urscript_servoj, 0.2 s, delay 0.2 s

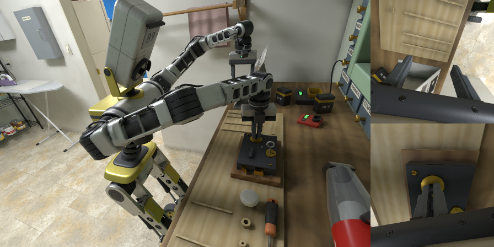R joints 112 -7 -114 54 -56 83 135, 505 54 93, -1 0 -100, 99 16 -1, 6. L joints 133 54 -111 89 -66 105 119, 434 310 220, 0 0 -100, -100 9 0, 70. Torso joints 380. Base. Camera 491 -573 539, -33 79 -52, 94 31 -14
servoj([1.9547, -0.1174, -1.9886, 0.9481, -0.9846, 1.4553, 2.3570]) # right
rq_move(241) # right
servoj([2.3175, 0.9367, -1.9373, 1.5609, -1.1449, 1.8259, 2.0813]) # left
rq_move(93) # left
set_torso([0.380])
set_base([0.000, 0.000, 0.0000])

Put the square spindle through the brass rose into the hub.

servoj([1.9544, -0.1148, -1.9909, 0.9578, -0.9887, 1.4464, 2.3621]) # right
rq_move(255) # right
set_base([0.000, 0.000, 0.0001])
